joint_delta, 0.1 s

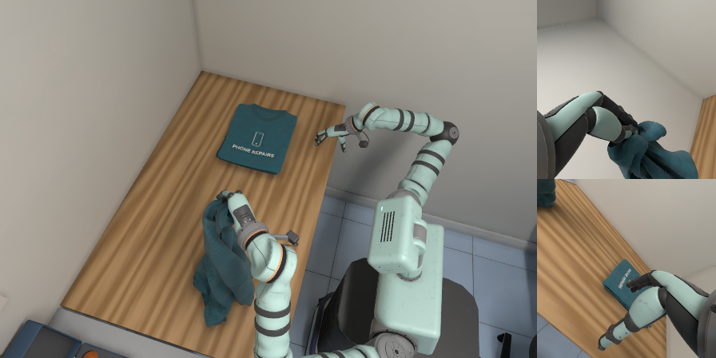R joints 109 134 -67 129 131 -84 49, 389 -408 1039, 0 0 -100, 100 0 0, 81, tips 13 -10 103, 18 89 104, 3 90 105. L joints 121 58 -35 83 102 -77 41, 583 78 1337, 54 -42 -73, -54 49 -69, 0, tips 13 -32 105, 18 -42 105, 4 -42 106. Torso joints 127. Base. Camera 412 463 2061, 12 -54 -83, -96 -29 5

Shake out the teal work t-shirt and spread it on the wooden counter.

L540488506450458512496500t506462477i497525485m500515491 B500500500
